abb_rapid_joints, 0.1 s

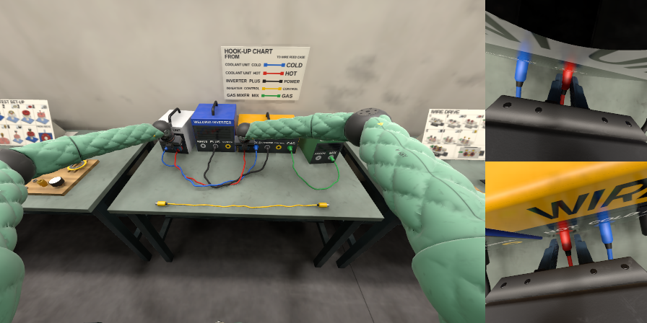R joints 88 15 -111 75 -117 55 -107, 990 38 857, 51 1 -86, 3 -100 0, 32. L joints 77 53 -92 81 -109 54 -150, 958 447 857, 42 -3 -91, -8 -100 0, 16. Torso joints 705. Base. Head 3 40. Camera 152 9 1472, 75 4 -66, 5 -100 0
T_ROB_R: MoveAbsJ [88.4,15.0,-111.3,74.5,-117.4,55.0,-107.0], vmax, fine, tool0;
T_ROB_R: g_MoveTo 31.5;
T_ROB_L: MoveAbsJ [77.5,53.1,-92.3,81.3,-108.8,53.8,-149.7], vmax, fine, tool0;
T_ROB_L: g_MoveTo 16.3;
Set_torso [704.9];
Set_base [0.0,0.0,0.0];
Set_head [2.9,40.3];

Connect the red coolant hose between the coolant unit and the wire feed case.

T_ROB_L: MoveAbsJ [77.4,53.1,-92.3,81.4,-108.6,53.7,-150.2], vmax, fine, tool0;
T_ROB_L: g_MoveTo 32.3;
Set_base [-0.1,0.0,0.0];
